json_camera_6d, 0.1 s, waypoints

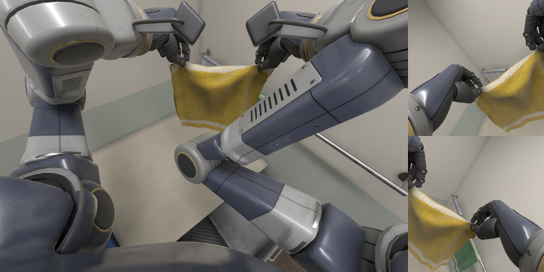R 133 -162 308, -5 13 99, 2 -99 13, 0, tips 18 44 122, 23 59 126, 4 56 124, -12 53 122, -27 55 109. L -54 -180 321, 16 14 98, -19 98 -11, 0, tips 19 -43 123, 25 -56 126, 4 -52 124, -13 -49 122, -28 -50 109. Base. Head 9 54. Camera 1625, 0 -58 -81
{"right": {"position": [0.133, -0.162, 0.308], "rotation": [-0.999, -0.024, -0.044, 0.018, -0.991, 0.132], "gripper": 0.000, "thumb": [0.018, 0.044, 0.122], "index": [0.023, 0.059, 0.126], "middle": [0.004, 0.056, 0.124], "ring": [-0.012, 0.053, 0.122], "little": [-0.027, 0.055, 0.109]}, "left": {"position": [-0.054, -0.180, 0.321], "rotation": [0.969, 0.168, -0.180, -0.190, 0.975, -0.113], "gripper": 0.000, "thumb": [0.019, -0.043, 0.123], "index": [0.025, -0.056, 0.126], "middle": [0.004, -0.052, 0.124], "ring": [-0.013, -0.049, 0.122], "little": [-0.028, -0.050, 0.109]}, "base": [0.000, 0.000, 0.000], "head": [0.149, 0.949]}

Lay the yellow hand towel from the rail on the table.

{"right": {"position": [0.134, -0.162, 0.308], "rotation": [-0.999, -0.024, -0.045, 0.018, -0.991, 0.132], "gripper": 0.001, "thumb": [0.018, 0.066, 0.111], "index": [0.020, 0.042, 0.119], "middle": [0.005, 0.051, 0.121], "ring": [-0.012, 0.053, 0.122], "little": [-0.027, 0.055, 0.109]}, "left": {"position": [-0.054, -0.180, 0.321], "rotation": [0.969, 0.169, -0.179, -0.190, 0.975, -0.113], "gripper": 0.000, "thumb": [0.019, -0.068, 0.111], "index": [0.020, -0.039, 0.119], "middle": [0.004, -0.047, 0.122], "ring": [-0.013, -0.049, 0.122], "little": [-0.028, -0.051, 0.109]}, "base": [0.000, 0.000, 0.074], "head": [0.145, 0.954]}
